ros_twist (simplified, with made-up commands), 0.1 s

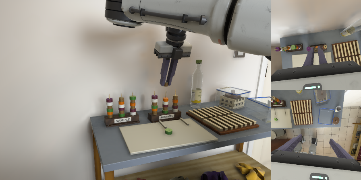R 422 -127 298, 0 0 -100, 0 -100 0, 128. L 597 251 166, 33 6 -94, 19 -98 0, 17. Base. Camera -153 477 343, 96 -13 -26, -14 -99 -1

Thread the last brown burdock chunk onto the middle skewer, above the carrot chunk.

right_twist: {linear: {x: 0.000, y: 0.000, z: 0.000}, angular: {x: 0.00, y: 0.00, z: 0.00}}
right_gripper: {position: 0.128}
left_twist: {linear: {x: 0.025, y: -0.015, z: 0.006}, angular: {x: 0.00, y: 0.00, z: 0.00}}
left_gripper: {position: 0.014}
cmd_vel: {linear: {x: 0.000, y: 0.000}, angular: {z: 0.00}}
